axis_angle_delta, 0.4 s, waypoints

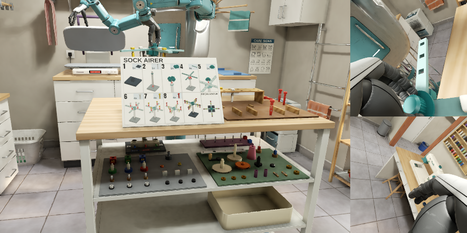R 389 -552 1311, 0 0 -100, 100 0 0, 96, tips 15 -12 123, 21 106 124, 4 106 125. L 433 155 1197, 0 0 -100, 99 12 0, 28, tips 15 -24 124, 24 -67 125, 6 -67 125. Base. Camera 1560 1115 1208, -78 -56 -27, -59 81 2

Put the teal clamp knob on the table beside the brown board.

right position: 0.0 0.0 0.0
left position: 0.1 0.1 0.0; rotation: -0.01 0.00 1.00 41.7; gripper: 1.1; thumb: 0.2 -1.6 -0.4; index: -0.1 0.5 -0.2; middle: -0.1 0.8 -0.3
base: 0.0 0.0 0.0
